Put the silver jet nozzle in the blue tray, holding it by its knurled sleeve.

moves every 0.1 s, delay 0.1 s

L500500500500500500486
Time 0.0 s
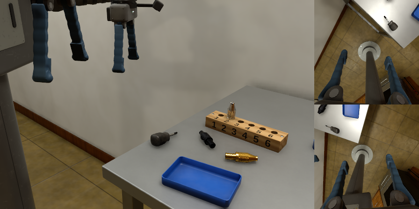C523 R457539388500600500476500403124e418492316 L480558462500600500477500403124e484506545

L505501499499501499500
L514502498497502496472
L528504496495504493500
L542505495493506489460
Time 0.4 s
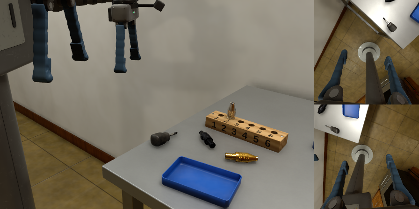C523 R457539388500600500477500403124e418492316 L482559462502600498476499403121e484507545

L554507494492508486472
L563509493491509484484
L569510493490510482500
L572511493490510481486e493521514
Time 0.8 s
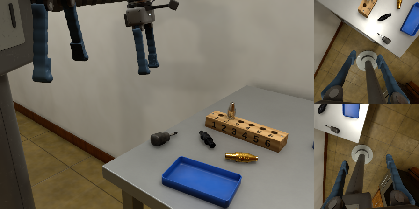C523 R457539388500600500477500403124e418492316 L499561460515598489467494406069e483508549

L572513493490510480500
L572515493491510479500
L570518492491510478500
L569520491491510477500
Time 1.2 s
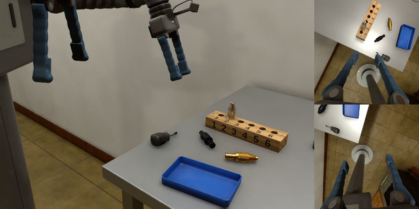C523 R457539388500600500477500403124e418492316 L522566457533591476455493411055e481515553

L562523490491509477500
L554524489492509477500e493528506
L541524489493507480500e495522504
L530522490495506485500
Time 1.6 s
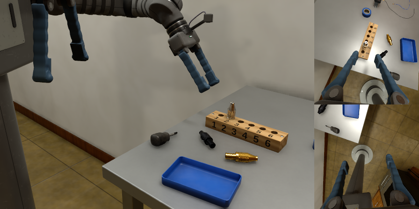C523 R457539388500600500477500403124e418492316 L541573453550578464445497417055e479524555

L519518492497503490500
L511513494
L506508497
hold
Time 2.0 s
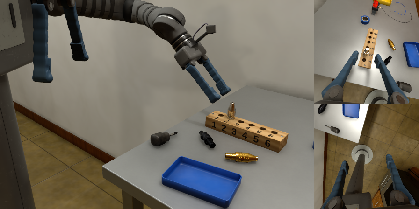C523 R457539388500600500477500403124e418492316 L548579451557571459442500419055e478529554

hold
hold
L501500499
L502503498
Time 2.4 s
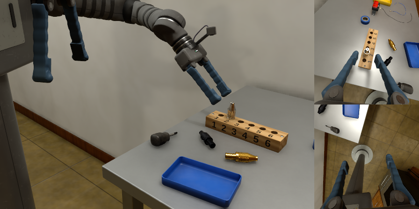C523 R457539388500600500477500403124e418492316 L548579451557571459442500419055e478530554

L505508496499501500500
L508514494
L511518493
L512520492
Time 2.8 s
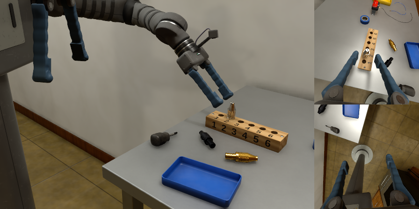C523 R457539388500600500477500403124e418492316 L550582449557571458441500419055e479531553

L512521492500500499485
L510518493
L508515494
L505510496
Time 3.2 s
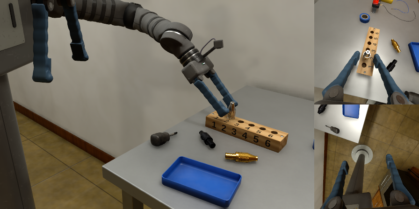C523 R457539388500600500477500403124e418492316 L554588447557571458441500419040e480534549

L504506497
L502503499
hold
hold
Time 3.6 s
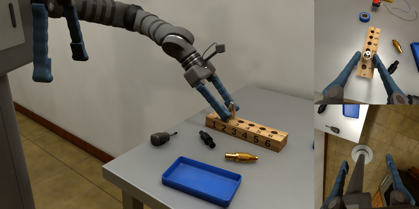C523 R457539388500600500477500403124e418492316 L555590446557570458441500419040e480536548

L500500500500500500460
hold
hold
hold
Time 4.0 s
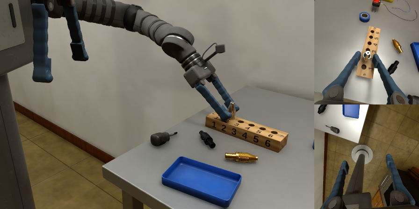C523 R457539388500600500477500403124e418492316 L555590446557570458441500419035e480536547

hold
hold
hold
hold
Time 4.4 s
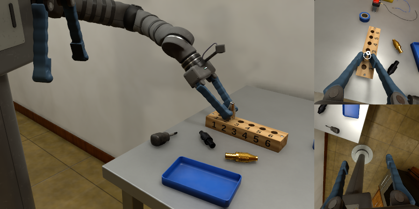C523 R457539388500600500477500403124e418492316 L555590446557570458441500419023e480536547

L500495500
L500489500
L500480500
L500473500499499501500
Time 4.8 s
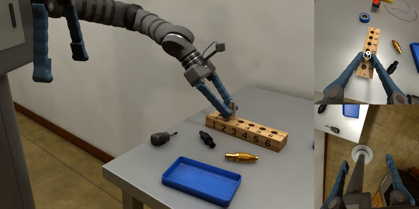C523 R457539388500600500477500403124e418492316 L555589446557570458441500419023e480535548

L499470498496497503500
L498470496492493507500
L496476491487488512500
L494484486482484517500
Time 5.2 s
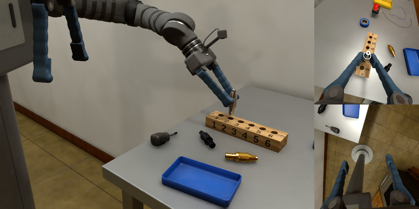C523 R457539388500600500477500403124e418492316 L554580445556571457445493417023e481531548

L491489481479482520500
L489493477478480521500
L487494473479480521500
L486495469480479522500
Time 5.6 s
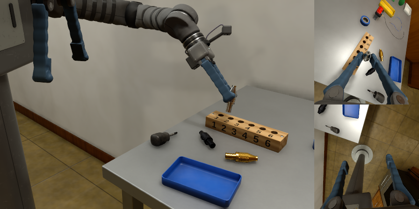C523 R457539388500600500477500403124e418492316 L552576439550572452467464413023e482533546

L485497465480479522500
L484498462481479523500
L483499460481479523500e504520471
L482500459482479524500e503521469
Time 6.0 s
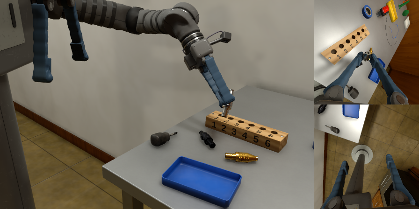C523 R457539388500600500477500403124e418492316 L547575428543573447499442419023e484537539

L481501458482479524500
L480503457483479524500
L480504457484479525500
L480504456484479525500
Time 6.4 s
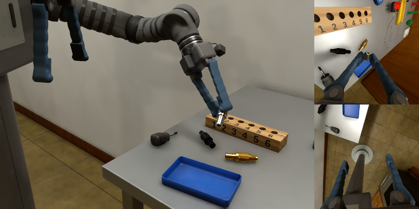C523 R457539388500600500477500403124e418492316 L539576413535573442539432438023e484545526

L481505457485479526500
L481506457486479526500
L482507459487479526500
L482509461487480527500
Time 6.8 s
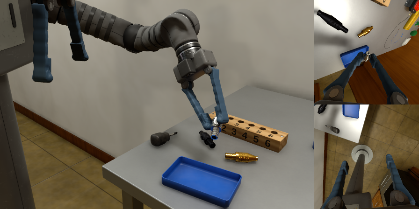C523 R457539388500600500477500403124e418492316 L534577401528573438567439458023e484550517

L484510464487479527500e490522465
L485511467488479528500e488522466
L486512470489479528500
L488513474490480528500
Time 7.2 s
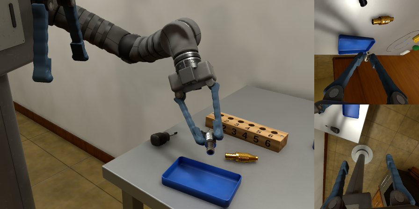C523 R457539388500600500477500403124e418492316 L529580389520573434590460483023e481556505

L490513479491481526500
L493512484493483524500
L494511488495486519500
L496510492496489515500
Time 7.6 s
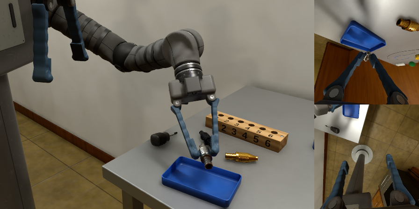C523 R457539388500600500477500403124e418492316 L525585382513571431599487506023e477561497

L497509495497493510500
L499508498498496506500
hold
hold
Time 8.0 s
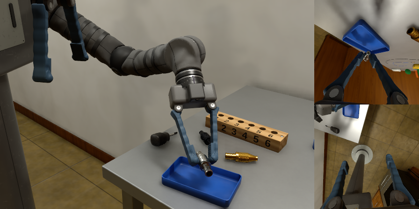C523 R457539388500600500477500403124e418492316 L525588381510571430599499514023e475564495

hold
hold
L500505500501500500500
L500511501502500501500
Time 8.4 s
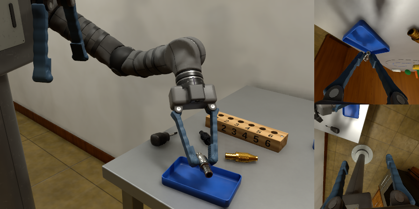C523 R457539388500600500477500403124e418492316 L525588381510571430599500514023e475564495

L500518501504500501500
L500523502504500501500
L500522501
L500519501
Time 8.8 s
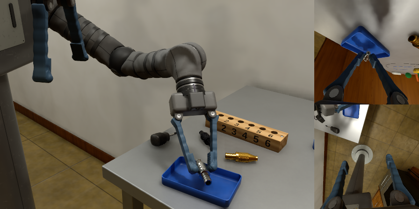C523 R457539388500600500477500403124e418492316 L525594381509573432599500514023e475564494

L500514501501500500500
L500509500
hold
hold
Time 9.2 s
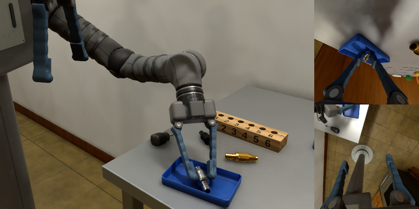C523 R457539388500600500477500403124e418492316 L525598381509574433599500514023e474565493

hold
L500501501500500500515
hold
hold
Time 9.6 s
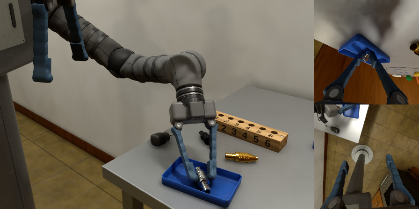C523 R457539388500600500477500403124e418492316 L525598381509574433599500514023e474565493

L500500500
L500499500
L500493501e500500500
L499486504e502498502
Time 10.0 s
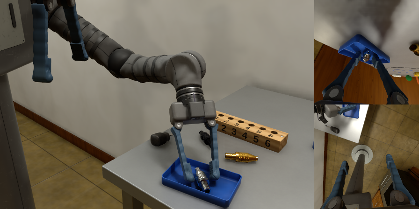C523 R457539388500600500477500403124e418492316 L525598381509574433599500514038e474565493

L499475508
L498465513
L497456518
L496451522
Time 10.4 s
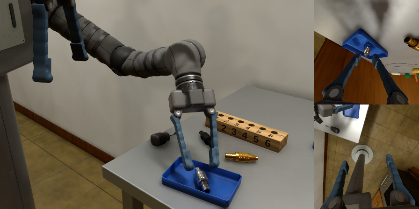C523 R457539388500600500477500403124e418492316 L524590384510574433599500514038e475564495

L497454523
L497461522
L497471517
L498480512e504494509
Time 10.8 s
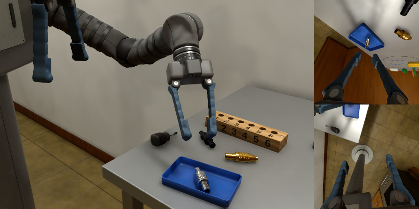C523 R457539388500600500477500403124e418492316 L523575392510574433599500514038e480558504

L498489507
hold
hold
hold
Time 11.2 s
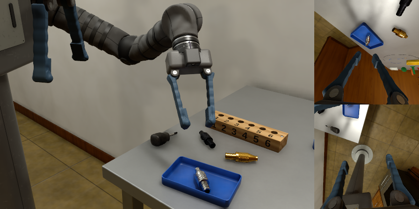C523 R457539388500600500477500403124e418492316 L523572394510574433599500514038e480557505

L500500500
hold
hold
hold
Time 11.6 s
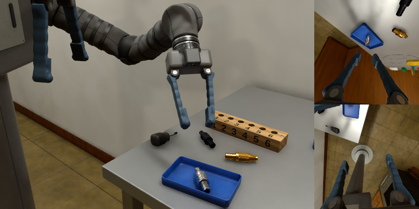C523 R457539388500600500477500403124e418492316 L523572394509574433599500514038e480557505

hold
hold
hold
hold
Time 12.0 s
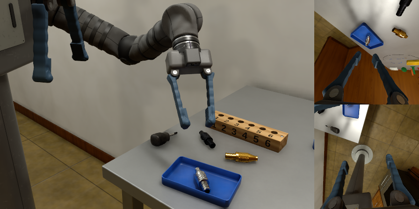C523 R457539388500600500477500403124e418492316 L523572394509574433599500514038e480557505

hold
hold
hold
hold
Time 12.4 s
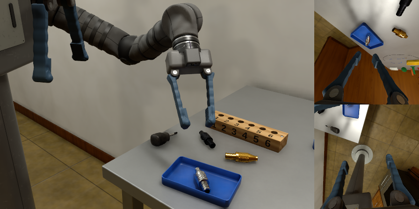C523 R457539388500600500477500403124e418492316 L523572394509574433599500514038e480557505

hold
hold
hold
hold
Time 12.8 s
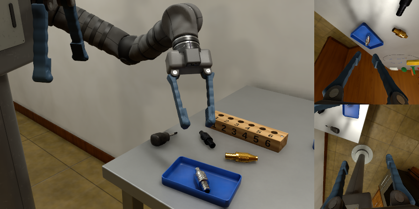C523 R457539388500600500477500403124e418492316 L523572394509574433599500514038e480557505

done
